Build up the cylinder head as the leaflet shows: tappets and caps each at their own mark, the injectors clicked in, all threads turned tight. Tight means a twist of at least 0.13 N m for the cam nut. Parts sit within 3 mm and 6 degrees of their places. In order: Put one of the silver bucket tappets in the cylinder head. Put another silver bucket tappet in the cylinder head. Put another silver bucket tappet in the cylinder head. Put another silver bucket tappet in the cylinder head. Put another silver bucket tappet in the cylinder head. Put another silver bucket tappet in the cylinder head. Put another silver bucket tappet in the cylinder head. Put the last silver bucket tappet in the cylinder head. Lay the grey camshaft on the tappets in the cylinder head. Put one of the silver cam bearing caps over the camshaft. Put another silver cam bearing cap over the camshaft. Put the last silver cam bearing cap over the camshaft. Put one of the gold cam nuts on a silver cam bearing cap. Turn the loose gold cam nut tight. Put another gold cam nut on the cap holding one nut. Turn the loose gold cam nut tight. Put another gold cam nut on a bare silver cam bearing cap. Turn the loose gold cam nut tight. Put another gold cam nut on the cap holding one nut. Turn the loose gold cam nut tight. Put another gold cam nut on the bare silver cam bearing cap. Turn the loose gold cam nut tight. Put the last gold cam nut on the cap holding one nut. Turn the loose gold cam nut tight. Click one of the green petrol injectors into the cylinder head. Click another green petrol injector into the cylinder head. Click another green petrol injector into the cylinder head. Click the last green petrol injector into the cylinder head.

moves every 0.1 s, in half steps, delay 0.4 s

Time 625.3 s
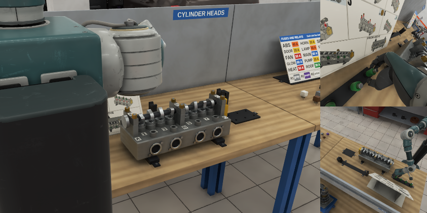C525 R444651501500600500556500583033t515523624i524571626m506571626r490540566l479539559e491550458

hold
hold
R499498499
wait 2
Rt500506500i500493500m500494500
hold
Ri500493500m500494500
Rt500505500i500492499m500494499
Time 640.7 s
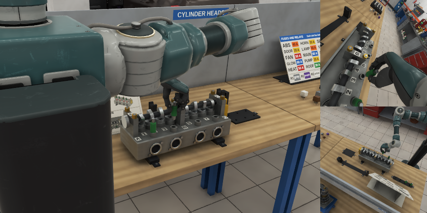C525 R518619498500600500594500535013t515532624i524559625m506559625r490543556l478542551e549537435

R499506499t503524492i498488496m499489495
R499516501t504525490i498487495m499489494
R500520500t504525490
R499518499i497486495
R499516496
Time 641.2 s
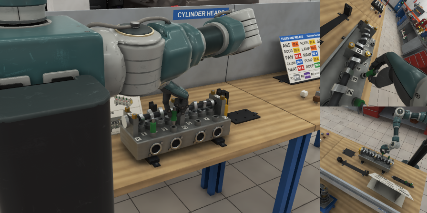C525 R518623497500600500594500535013t515532624i524559625m506559625r490543556l478542551e548537436

R497516497
R499516496
R500516497
R500518497
R499522496e496516501
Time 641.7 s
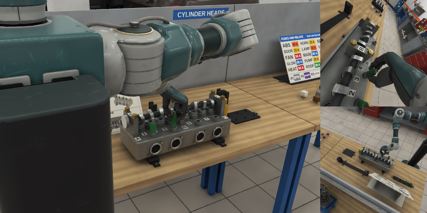C525 R518628498500600500594500535011t516533624i525560626m505559625r490543556l478542551e546539438

R500528497t502524491
R500530497
R500528497
hold
hold
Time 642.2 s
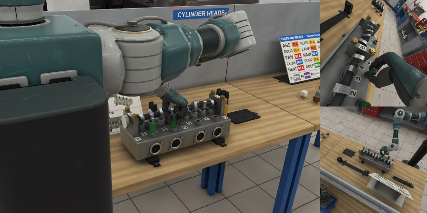C525 R518630498500600501594499534011t516533624i525560626m505559624r490543556l478542551e545540439

hold
R500512497
R500500497
R500492497
R500486497
R499486496
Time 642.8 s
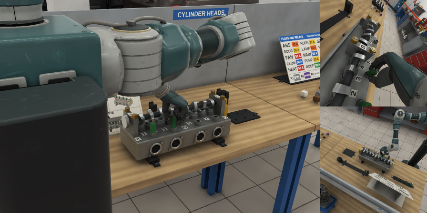C525 R518631498500600501594499534011t515533624i525559625m505559624r490543556l478542551e545541439

hold
hold
Rt501513496i498493498m501494498
R500486497t500499500i500499500m500499500
Ri500501500m500501500
